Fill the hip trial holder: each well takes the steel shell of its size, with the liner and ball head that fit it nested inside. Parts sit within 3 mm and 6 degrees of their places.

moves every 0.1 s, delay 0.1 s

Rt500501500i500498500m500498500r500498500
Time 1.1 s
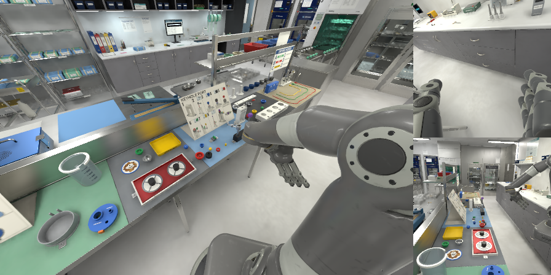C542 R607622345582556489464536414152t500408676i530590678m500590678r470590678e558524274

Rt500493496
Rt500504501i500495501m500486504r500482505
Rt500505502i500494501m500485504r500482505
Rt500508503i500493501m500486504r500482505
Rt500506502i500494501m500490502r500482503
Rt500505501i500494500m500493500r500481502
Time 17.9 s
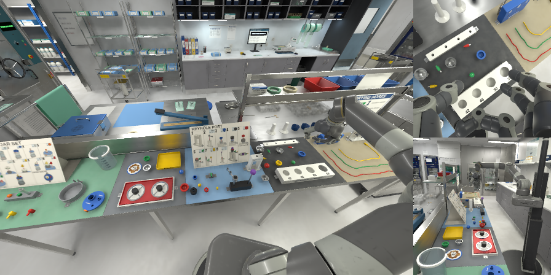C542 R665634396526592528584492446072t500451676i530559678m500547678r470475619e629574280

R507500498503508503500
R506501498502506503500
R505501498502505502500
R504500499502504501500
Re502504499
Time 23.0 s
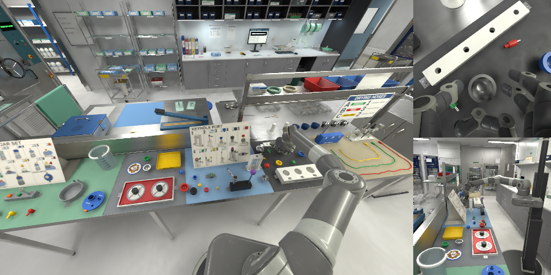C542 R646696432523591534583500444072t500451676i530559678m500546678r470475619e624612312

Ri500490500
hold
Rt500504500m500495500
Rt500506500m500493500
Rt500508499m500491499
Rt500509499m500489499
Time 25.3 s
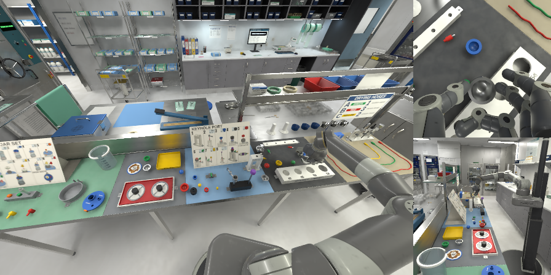C542 R673679395528591530573500431048t500464676i530547678m500535679r470475619e639597278

R514506480
R507504490499501500500
R502502497
hold
hold
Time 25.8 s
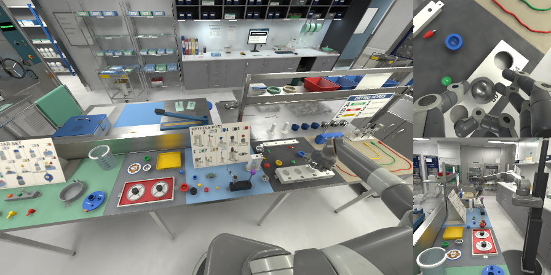C542 R679681386529591529570500429048t500464676i530547678m500535679r470475619e640597271

R502502501496500503500
R504506503492500506500
R504508505490500507500
R503507504491500507500
R501503502495500504500
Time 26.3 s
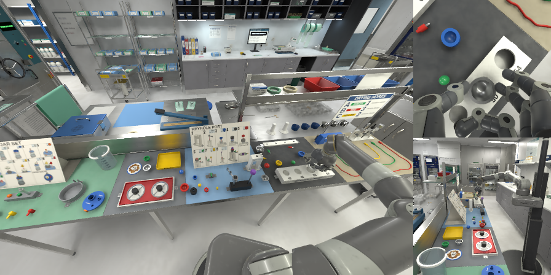C543 R680683386523595521571499429048t500464676i530547678m500535679r470475619e639599280

R500500500498500501500
R500499499
hold
R500501500
R499506499
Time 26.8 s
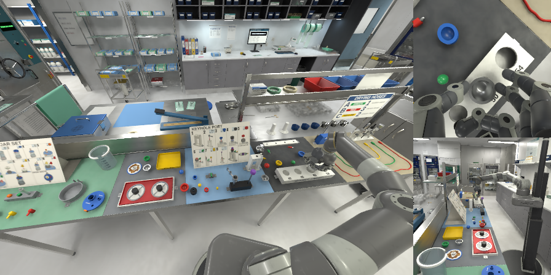C542 R681685387518597515571497429048t500464676i530547678m500535679r470475619e637600285

R499511498e502507497
R499511498e503510498
R500508499e501505498
Re500501499
hold
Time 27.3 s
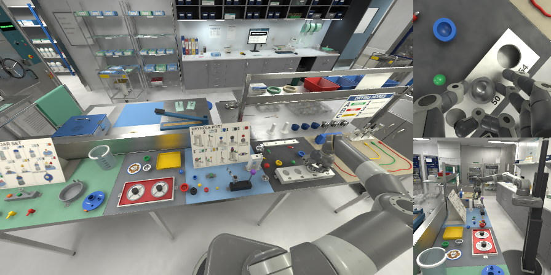C542 R680689386518597515571498429048t500464676i530547678m500535679r470475619e638602284

R500500500
hold
Rt500486500i500512500m500511500
Rt500478499m500514500
Rt500477499m500515500
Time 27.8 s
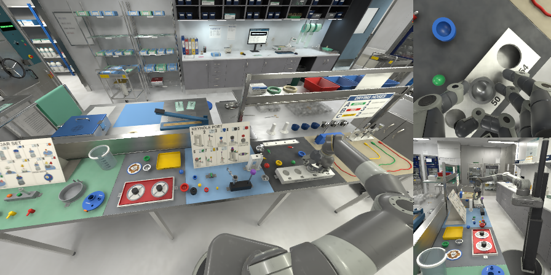C542 R681689386518597515571497429050t500462676i530549679m500536679r470475619e638603284

Rt500487499
Rt500501500m500501500
Rt500507500m500497499
Rt500508500
Rt500505500
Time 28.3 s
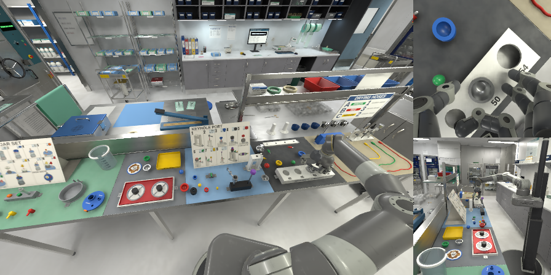C542 R681689386518597515571497429081t500444676i530558678m500549679r470475619e638602284

hold
hold
R497488502
R492476505500499500500
R481473511501493500500
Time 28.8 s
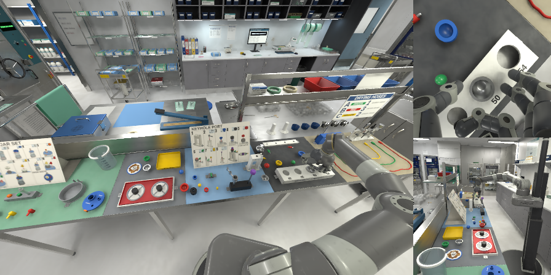C543 R680687387518597515571497429073t500451676i530558678m500547678r470475619e637601284

R472477518502486500500e498491500
R467485523503483500500e499498502
R463492525503482500500
R461497526503481500500
R461499526503481500500
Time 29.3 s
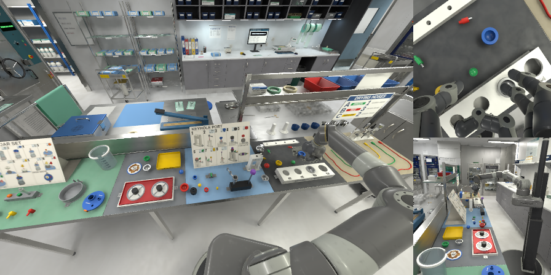C542 R663677398513596523588500452073t500451676i530558678m500547678r470475619e636597285

R462501526503482501500e497507511
R463500526503482501500e497510511
R462500526503482500500e496509513
R462500525503482500500
R462500526504481500500
